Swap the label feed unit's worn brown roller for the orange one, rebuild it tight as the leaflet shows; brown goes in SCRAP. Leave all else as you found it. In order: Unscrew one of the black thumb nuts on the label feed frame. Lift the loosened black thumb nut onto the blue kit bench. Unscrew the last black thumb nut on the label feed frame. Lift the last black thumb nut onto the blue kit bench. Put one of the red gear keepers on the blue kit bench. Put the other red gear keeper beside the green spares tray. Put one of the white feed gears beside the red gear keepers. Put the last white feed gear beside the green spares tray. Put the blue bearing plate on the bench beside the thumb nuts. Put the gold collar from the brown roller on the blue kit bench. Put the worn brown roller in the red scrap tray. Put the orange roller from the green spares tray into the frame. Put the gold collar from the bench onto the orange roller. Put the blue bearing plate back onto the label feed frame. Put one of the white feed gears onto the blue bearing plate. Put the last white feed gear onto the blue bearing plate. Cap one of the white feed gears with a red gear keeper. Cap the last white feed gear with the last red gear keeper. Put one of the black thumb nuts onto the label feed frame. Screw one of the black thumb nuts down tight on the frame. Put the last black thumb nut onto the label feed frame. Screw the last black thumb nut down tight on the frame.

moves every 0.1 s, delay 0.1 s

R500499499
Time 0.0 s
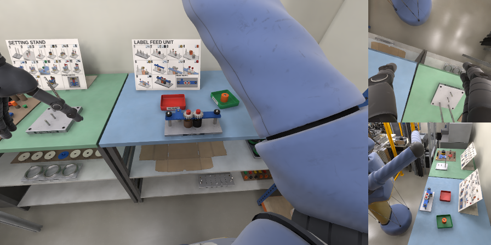C544 R396577325500600500405500468152t500408677i515590678m485590678e499485356

R500497499
R500492499e500495501
R500486498e499488501
R500479498e499481501
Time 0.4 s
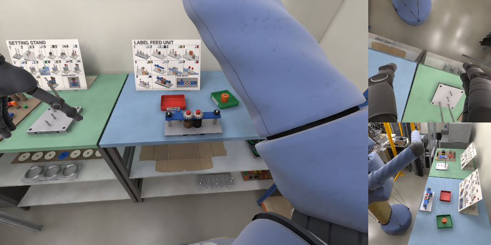C544 R396576325500600500405500468152t500408677i515590678m485590678e499486356

R500475498e499478500
R499471499e500476499
R500474499e500478500
R500476499e500479500
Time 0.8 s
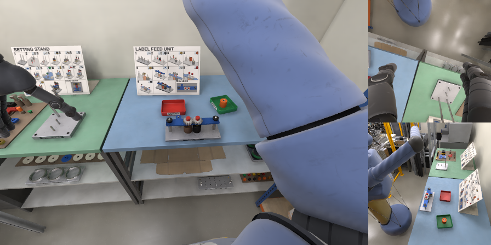C544 R396575325500600500405500468152t500408677i515590678m485590678e500485356

R500479499e499481501
R499479499e499481501
R499478499e499480501
R500477499e500479501
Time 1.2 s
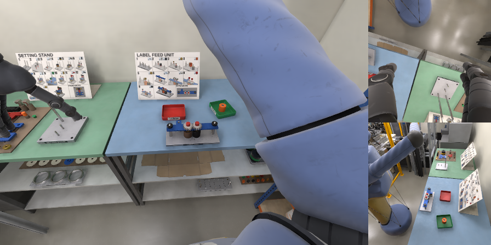C544 R396575325500600500405500468152t500408677i515590678m485590678e500485355

R500476498e500479501
R500477498e499480501
R500477499e499480501
R500478499e500480501
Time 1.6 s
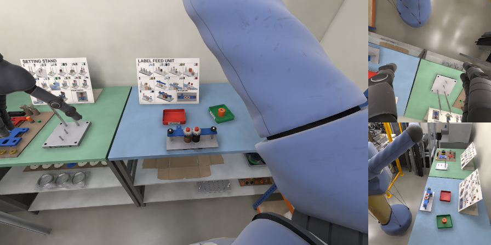C544 R396575325500600500405500468152t500408677i515590678m485590678e499485355

R500481499e499481501
R500487498e499486502
hold
hold
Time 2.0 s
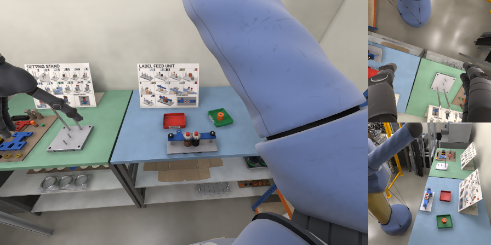C544 R396577325500600500405500468152t500408677i515590678m485590678e499485356

hold
hold
hold
B500501499
B502507494
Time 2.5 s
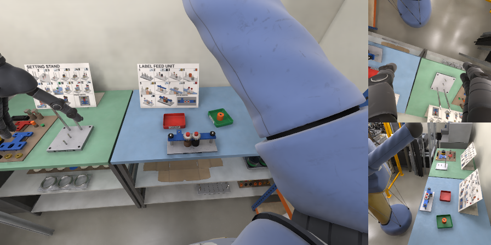C544 R396577325500600500405500468152t500408677i515590678m485590678e499485356

R499499499 B507517483
B512530470
B516541459
B519550451
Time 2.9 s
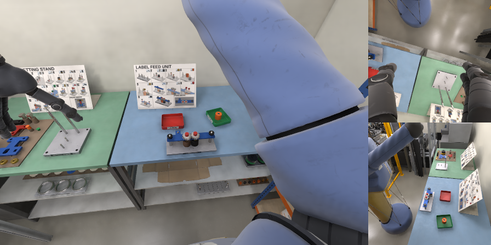C544 R395576326500600500405500468152t500408677i515590678m485590678e497485356

B522556445
B524560441
B525560441
B523557444
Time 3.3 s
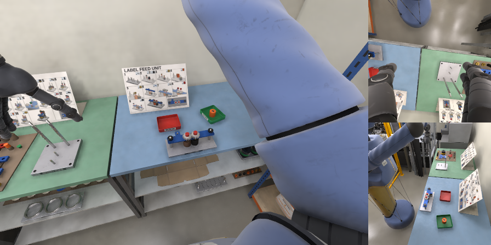C544 R395577326500600500405500468152t500408677i515590678m485590678e499485356

B520551450
B517542458
B512532469
B507520482
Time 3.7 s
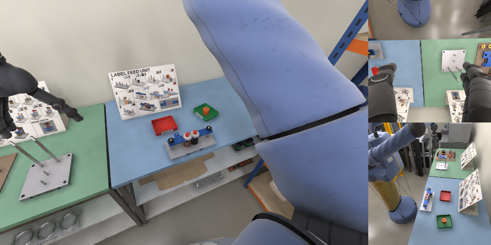C544 R396577325500600500405500468152t500408677i515590678m485590678e501485356

hold
hold
hold
hold
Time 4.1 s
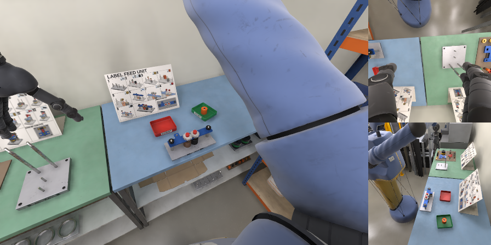C544 R396577325500600500405500468152t500408677i515590678m485590678e500485356

hold
R509506503t500502500i500498500m500498500e512491500
R522513508500501500500t500511500i500489500m500489500e525481500
R536519513500502500500t500512500i500488500m500488500e536474500
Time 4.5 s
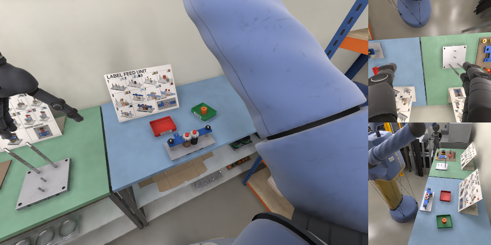C544 R397578326500600500405500468152t500409677i515590678m485590678e501483355

R544524516500503500500t500511499i500489499m500489499e542471498
R549527518500503500500t500508499i500490499m500490499e545482504
R551529519499503500500t500506500i500489500m500489500e546501516
R552530520499503500500t500506500i500488500m500488500e547514524
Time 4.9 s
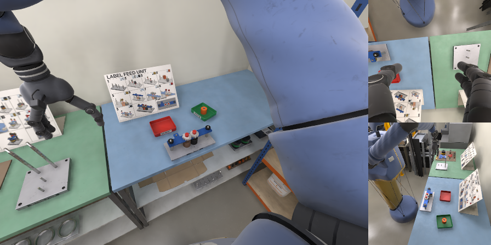C544 R414588333500600501404501472130t500423677i515575678m485575678e517472355

R551531521500503500500t500506500i500488500m500488500e546518525
R551530519500502500500t500507500i500488500m500488500e545518522
R551530518500502500500t500508500i500488500m500488500e545519520
R551530518500503499500t500508500i500488500m500488500e545519517
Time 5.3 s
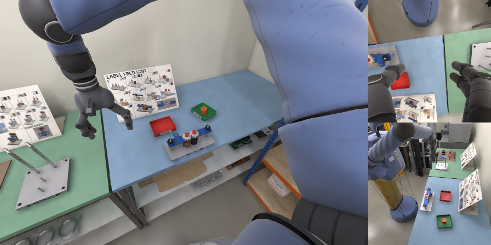C544 R435601342500600500403500475108t500430677i515561678m485561678e536479365

R551530519500503499500t500509500i500488500m500488500e545521515
R551530519500503499500t500509500i500488500m500488500e547522514
R551530520500503500500t500510500i500488500m500488500e547522511
R551531520500503499500t500510500i500488500m500488500e546521509
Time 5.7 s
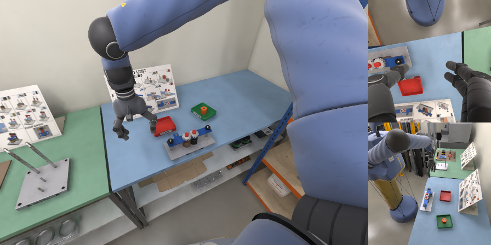C544 R457614351500600500402500479084t500441677i515547678m485547678e555487371

R550529519501503499500t500510500i500488500m500488500e547527509
R545526517501503499500t500512500i500495500m500495500e546531509
R538523514t500512500i500495500m500495500e540527506
R527517510t500512500i500497500m500497500e528518503
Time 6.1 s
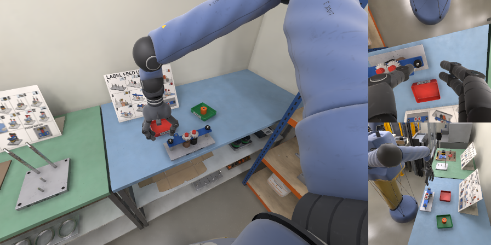C544 R477627360500600500401500484059t500453677i515534678m485534678e575497375

R518512506501501499500t500504500i500499500m500499500e518511501
R508505502t500510498i500491498m500491498e508504500
Rt500504500i500499500m500499500
R499498499500500500500t500509498i500494499m500494499
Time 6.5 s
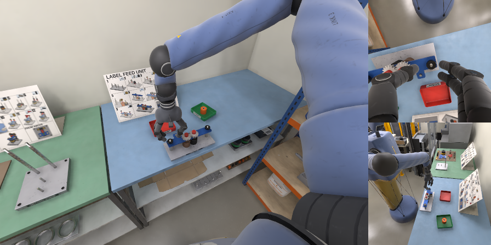C544 R486633363500600500401500485045t500463677i515531678m485531678e583502376

Rt500519494i500487496m500487496
Rt500500501i500502501m500502501
Rt500495502
hold
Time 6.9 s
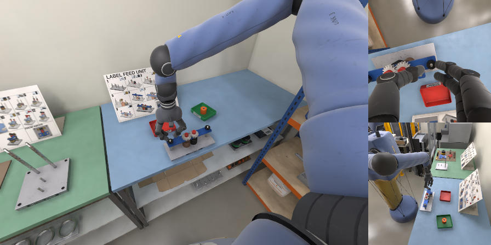C544 R486633363500600500401500485020t500478673i515521675m485521675e583502376

hold
Ri500502500m500502500
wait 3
R499498498
hold
R499498498
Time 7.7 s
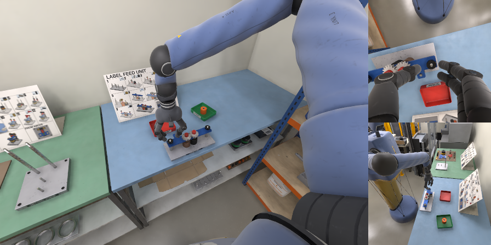C544 R486633363500600500401500485040t500468676i515530678m485530678e583502376

hold
hold
R498507499
R497516499
R497520499
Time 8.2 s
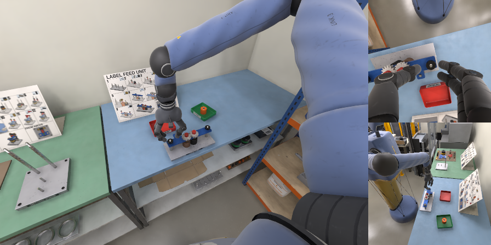C544 R486635363500600500401500485040t500468676i515530678m485530678e582503376

R499517499
R499512499
R499508498
R499504498
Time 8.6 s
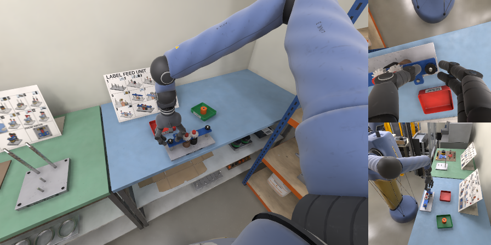C544 R485642363500600500401500485040t500468676i515530678m485530678e581508378

hold
hold
R499498498t500508500i500491500m500491500
R499496498t500511500i500488500m500488500e503496498
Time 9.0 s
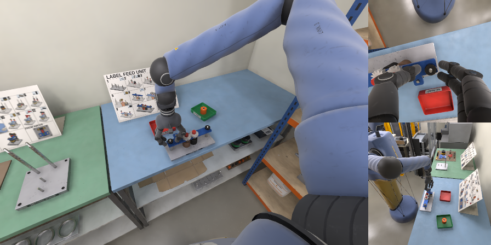C544 R485642363501600500401501485040t500468676i515530678m485530678e580509379

R499496499t500508500i500493500m500493500e503496498
R499496499t500503499i500497499m500497499e503499499
Rt500505498i500496498m500496498e505504501
Rt500507497i500495498m500494498
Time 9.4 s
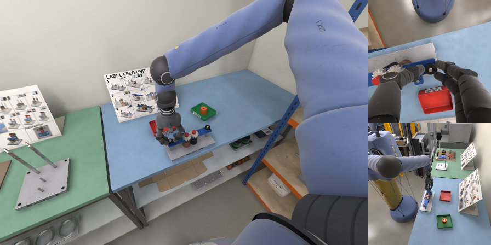C544 R485641363500600500401500485023t500476676i515521678m485522678e580507378

hold
hold
Rt500505499i500496499
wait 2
R499499499500481500500t500506498i500496499
R499499499500461500500e498494498
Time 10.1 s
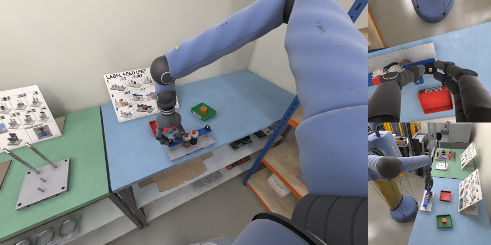C544 R485641363500600500402500483020t500478676i515520677m485520677e580508378

R499499499500452500500
R499498500501451500500
R498499500500451500500e499495499
R498499499500451500500
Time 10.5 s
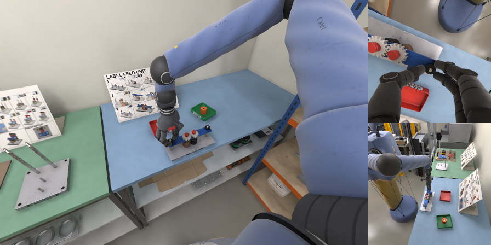C544 R485641364500600500435500424019t500478676i515520677m485520677e579505377

R498499499500451500500e497492498
R498499499500451500500
R498499499500451500500e497493498
R498499499500451501500
